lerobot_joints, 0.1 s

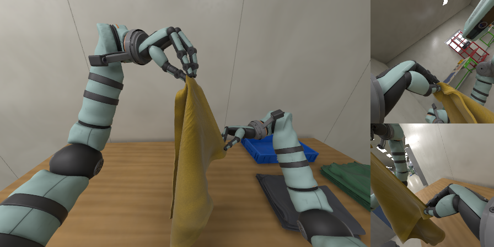R joints 59 30 4 86 148 -122 77, 473 -120 380, -67 65 -37, 70 72 0, 0, tips 13 31 105, 18 41 105, 6 44 106. L joints 95 23 -3 73 156 -108 9, 400 -6 594, -31 -64 -71, 31 64 -71, 0, tips 14 -30 105, 19 -42 105, 4 -41 106. Torso joints 247. Base. Head 0 18. Camera 155 -1 606, 91 0 -42, 0 -100 0
{"right_j1.pos": 59.1, "right_j2.pos": 30.1, "right_j3.pos": 4.3, "right_j4.pos": 86.4, "right_j5.pos": 147.8, "right_j6.pos": -121.6, "right_j7.pos": 76.7, "right_grip.pos": 0, "right_thumb_x.pos": 13.1, "right_thumb_y.pos": 31.4, "right_thumb_z.pos": 105.4, "right_index_x.pos": 18.1, "right_index_y.pos": 41.4, "right_index_z.pos": 105.3, "right_middle_x.pos": 5.8, "right_middle_y.pos": 44.2, "right_middle_z.pos": 106.4, "left_j1.pos": 94.9, "left_j2.pos": 23.1, "left_j3.pos": -3.2, "left_j4.pos": 73.0, "left_j5.pos": 156.0, "left_j6.pos": -108.5, "left_j7.pos": 9.4, "left_grip.pos": 0, "left_thumb_x.pos": 13.7, "left_thumb_y.pos": -29.9, "left_thumb_z.pos": 104.8, "left_index_x.pos": 18.7, "left_index_y.pos": -42.0, "left_index_z.pos": 105.5, "left_middle_x.pos": 4.0, "left_middle_y.pos": -40.7, "left_middle_z.pos": 105.7, "t1.pos": 247.4, "forward.pos": 0.0, "left.pos": 0.0, "turn_left.pos": 0.0, "pan.pos": 0.1, "tilt.pos": 18.0}

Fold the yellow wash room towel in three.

{"right_j1.pos": 60.0, "right_j2.pos": 30.5, "right_j3.pos": 4.5, "right_j4.pos": 86.8, "right_j5.pos": 145.9, "right_j6.pos": -121.2, "right_j7.pos": 76.7, "right_grip.pos": 0, "right_thumb_x.pos": 16.8, "right_thumb_y.pos": 64.5, "right_thumb_z.pos": 88.6, "right_index_x.pos": 15.0, "right_index_y.pos": 21.0, "right_index_z.pos": 94.5, "right_middle_x.pos": 4.4, "right_middle_y.pos": 32.4, "right_middle_z.pos": 100.0, "left_j1.pos": 94.5, "left_j2.pos": 24.2, "left_j3.pos": -3.0, "left_j4.pos": 74.1, "left_j5.pos": 154.0, "left_j6.pos": -107.1, "left_j7.pos": 10.0, "left_grip.pos": 0, "left_thumb_x.pos": 16.7, "left_thumb_y.pos": -60.7, "left_thumb_z.pos": 89.7, "left_index_x.pos": 14.4, "left_index_y.pos": -20.4, "left_index_z.pos": 93.3, "left_middle_x.pos": 4.4, "left_middle_y.pos": -30.0, "left_middle_z.pos": 98.9, "t1.pos": 247.4, "forward.pos": 0.0, "left.pos": -0.1, "turn_left.pos": 0.0, "pan.pos": 0.2, "tilt.pos": 18.0}
